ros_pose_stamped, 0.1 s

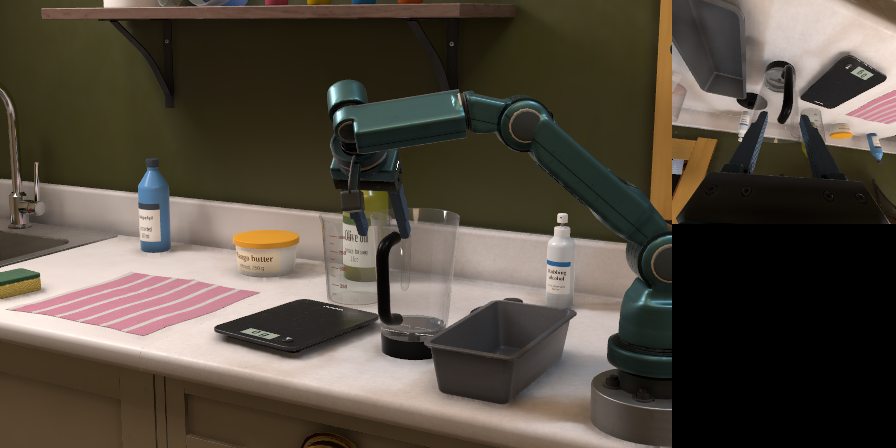R 366 3 1115, 14 -64 -75, 98 21 0, 47. Camera -284 1220 1391, 50 -84 -19, -86 -51 -1
pose: {position: {x: 0.3656, y: 0.0034, z: 1.1145}, orientation: {x: 0.587, y: 0.730, z: -0.220, w: 0.272}}
gripper: {position: 0.0467}

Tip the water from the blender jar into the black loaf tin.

pose: {position: {x: 0.3717, y: 0.0145, z: 1.0663}, orientation: {x: 0.614, y: 0.701, z: -0.242, w: 0.270}}
